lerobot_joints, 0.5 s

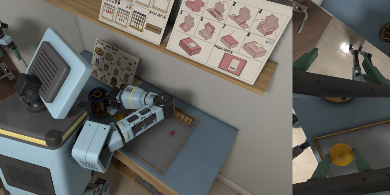R joints 114 46 -110 127 -98 75 13, 367 -183 119, 0 -1 -100, 93 -36 0, 54. L joints 167 66 -114 100 -63 116 -145, 377 414 463, 0 1 -100, 0 -100 -1, 110. Torso joints 463. Base. Camera -287 -538 1157, 63 17 -76, 26 -97 0
{"right_j1.pos": 113.9, "right_j2.pos": 45.6, "right_j3.pos": -109.9, "right_j4.pos": 127.2, "right_j5.pos": -97.8, "right_j6.pos": 75.2, "right_j7.pos": 13.2, "right_grip.pos": 49, "left_j1.pos": 166.8, "left_j2.pos": 66.4, "left_j3.pos": -113.8, "left_j4.pos": 100.0, "left_j5.pos": -63.1, "left_j6.pos": 115.6, "left_j7.pos": -145.1, "left_grip.pos": 100, "t1.pos": 462.8, "forward.pos": 0.0, "left.pos": 0.0, "turn_left.pos": 0.0}

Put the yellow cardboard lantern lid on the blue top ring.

{"right_j1.pos": 118.7, "right_j2.pos": 28.7, "right_j3.pos": -102.5, "right_j4.pos": 111.0, "right_j5.pos": -85.0, "right_j6.pos": 79.9, "right_j7.pos": 11.9, "right_grip.pos": 47, "left_j1.pos": 166.6, "left_j2.pos": 66.5, "left_j3.pos": -113.9, "left_j4.pos": 100.0, "left_j5.pos": -63.2, "left_j6.pos": 115.4, "left_j7.pos": -145.1, "left_grip.pos": 100, "t1.pos": 463.6, "forward.pos": -0.1, "left.pos": -0.1, "turn_left.pos": 0.0}
